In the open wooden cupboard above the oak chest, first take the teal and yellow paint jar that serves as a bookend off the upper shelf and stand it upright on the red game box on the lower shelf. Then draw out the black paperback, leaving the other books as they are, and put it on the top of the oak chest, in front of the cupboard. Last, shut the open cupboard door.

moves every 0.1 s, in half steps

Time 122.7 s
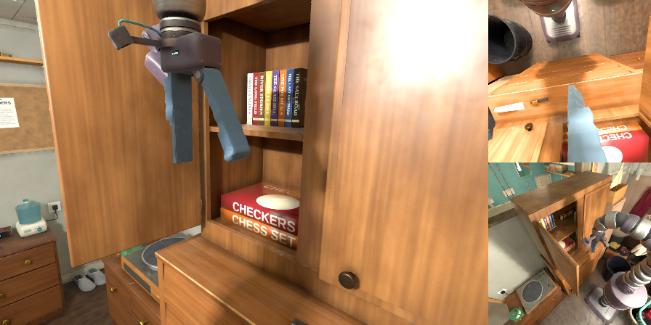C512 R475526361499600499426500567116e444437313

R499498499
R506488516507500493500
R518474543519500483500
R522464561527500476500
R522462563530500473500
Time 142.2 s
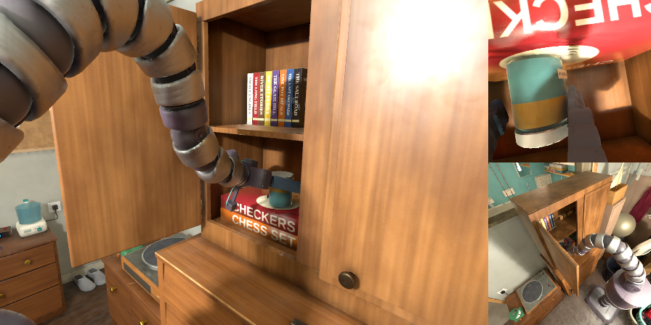C512 R526562457558533574421500562098e468483374

hold
hold
hold
hold
R502496496
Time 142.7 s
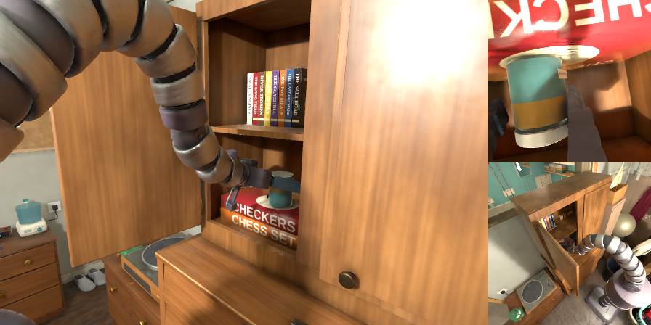C512 R526562457558533574421500562098e468483374

hold
hold
R497494492
R479490476
R456480456e479476476
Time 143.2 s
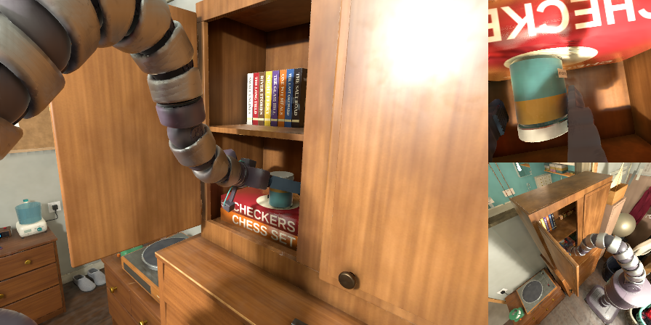C512 R523562454558534574421500561098e467482373

R443466438500504500500e479460456
R437456430497508502500e484450442
R436448428495512504500e466440443
R439438431495514504500e441432450
R444428435495516504500
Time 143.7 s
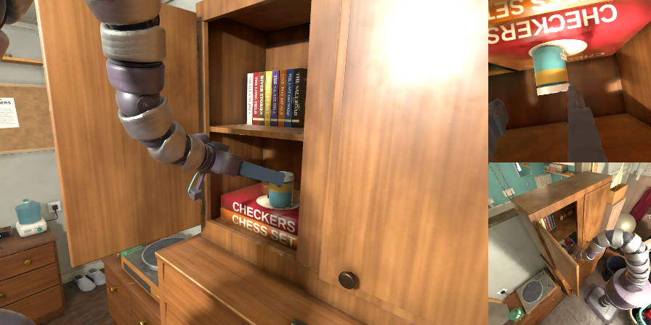C512 R507548435564537568427500569098e457467358

R449424438496518504500
R458414443497516503500
R468404450499512501500
R487396464501506499500
R503392481504502495500
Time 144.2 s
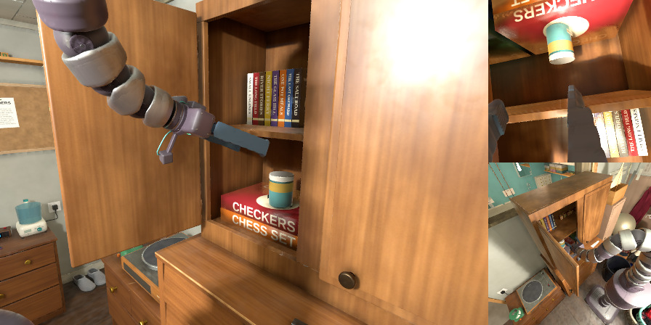C512 R499524423570538561434500575098e440448342

R524386500509498492500
R538394514511494491500
R549400524511494488500
R554402533511492488500
R558406537513492487500
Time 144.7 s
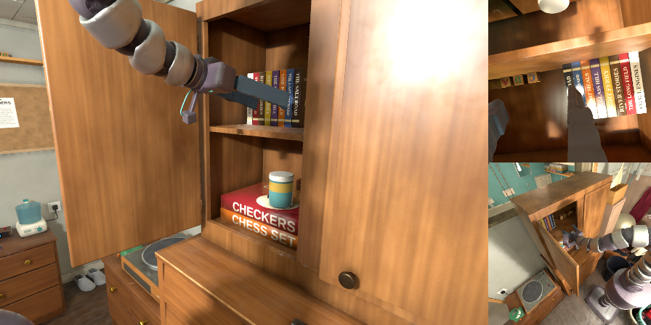C512 R511497430569527567431500572098e440439334

R559412537513492487500
R562412540513492487500
R563414539513492487500
R563418539513492488500
R560426540513492488500
